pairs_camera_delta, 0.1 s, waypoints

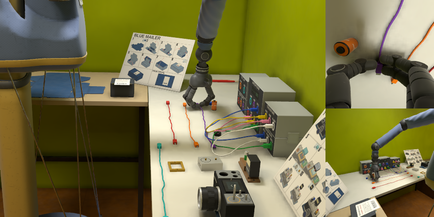R 170 -9 2088, -7 91 41, -94 8 -34, 7, tips 0 -17 158, 15 9 159, -15 15 160. Base. Camera 640, 3 -95 -31

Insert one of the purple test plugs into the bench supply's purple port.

position x=-1 y=-41 z=-14 rotation rx=+0.1 ry=-0.1 rz=+0.0 grip=-7 thumb thumb_x=+0 thumb_y=+10 thumb_z=-5 index index_x=+0 index_y=-8 index_z=-3 middle middle_x=+0 middle_y=-9 middle_z=-4 | base forward=+0 left=+0 turn_left=+0.0
